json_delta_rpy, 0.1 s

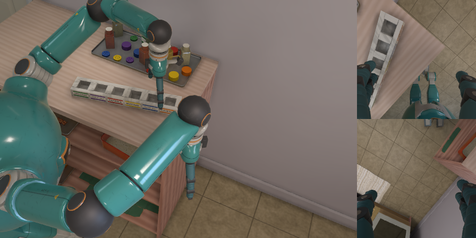R 509 -252 1150, 0 0 -100, 0 100 0, 126, tips 0 -75 146, 12 74 147, -12 74 147. L 495 110 1098, 0 0 -100, 0 -100 0, 126, tips 0 75 145, 12 -74 147, -12 -74 147. Base. Camera 332 -732 1947, 19 62 -76, 98 -20 8

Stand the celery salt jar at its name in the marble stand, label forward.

{"left": {"position": {"x": -1.8, "y": 11.6, "z": -1.5}, "rotation": {"roll": 0.0, "pitch": 0.0, "yaw": 3.7}, "grip": 0.93, "thumb": {"thumb_x": 0.0, "thumb_y": -6.0, "thumb_z": 0.0}, "index": {"index_x": 0.0, "index_y": 6.0, "index_z": 0.0}, "middle": {"middle_x": 0.0, "middle_y": 6.0, "middle_z": 0.0}}}
